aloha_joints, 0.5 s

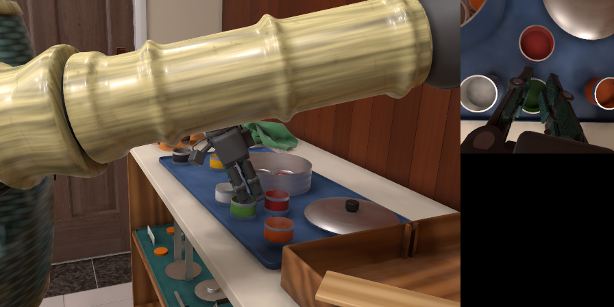R joints 107 35 73 135 74 87 -60, 570 -58 58, 39 -15 -91, -34 -94 1, 24. Torso joints 520. Camera 67 -747 386, 53 80 -28, 84 -54 3
[1.870, 0.606, 1.270, 2.348, 1.285, 1.524, -1.042, 0.21, 0.520]

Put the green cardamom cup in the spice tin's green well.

[1.932, 0.608, 1.340, 2.331, 1.394, 1.573, -1.052, 0.22, 0.519]
